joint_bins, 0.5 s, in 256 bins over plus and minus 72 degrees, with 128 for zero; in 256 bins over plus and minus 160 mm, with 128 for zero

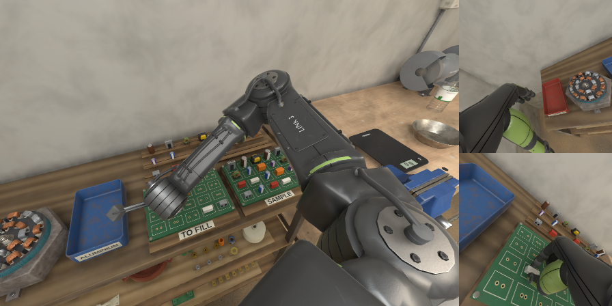R joints 94 33 -119 123 43 -85 122, 437 -141 24, 2 -2 -100, 93 -37 3, 0, tips 15 35 124, 17 57 125, 6 45 63, -10 43 56, -22 42 51. L joints -10 118 27 104 104 -63 28, 462 372 329, 0 0 -100, -100 0 0, 96, tips 15 12 123, 21 -106 124, 4 -106 125, -13 -107 122, -28 -104 102. Torso joints 434. Base. Head -42 43. Camera 84 -53 546, 54 -48 -69, -66 -75 0

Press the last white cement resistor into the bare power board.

130 129 129 129 130 127 127 55 128 115 130 126 144 129 128 127 133 128 127 133 128 127 131 128 128 128 128 128 128 128 255 128 128 128 128 128 128 128 128 128 128 128 128 128 128 128 128 128 128 128 128 128
